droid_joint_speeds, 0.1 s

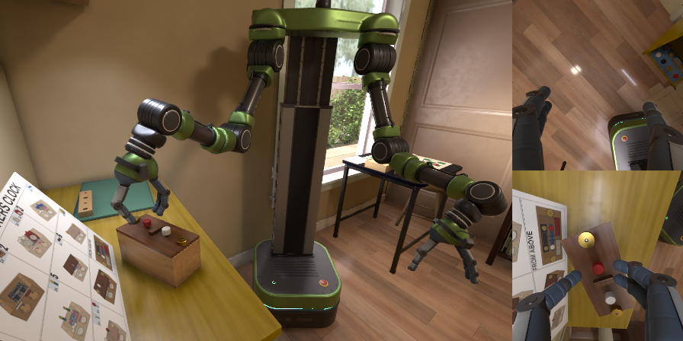R joints 28 34 81 -10 -77 -163, 640 -526 952, 1 4 -100, -71 70 2, 46, tips 0 -32 145, 12 31 146, -12 31 146. L joints 16 22 68 41 -100 58, 613 281 766, 22 -6 -97, -25 -97 0, 126, tips 0 75 145, 12 -74 147, -12 -74 147. Torso joints 615. Base. Camera 1159 -273 1258, -94 2 -34, 1 100 3

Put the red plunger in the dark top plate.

[-0.04, -0.49, 1.09, -0.09, 0.09, 0.00, 0.52, 0.000, 0.000, 0.000, 0.000, 0.000, 0.000, 0.000, 0.000, 0.000, 0.00, 0.00, 0.00, 0.00, 0.00, 0.00, 0.00, 0.000, 0.000, 0.000, 0.000, 0.000, 0.000, 0.000, 0.000, 0.000, 0.000, 0.000, 0.000, 0.00]
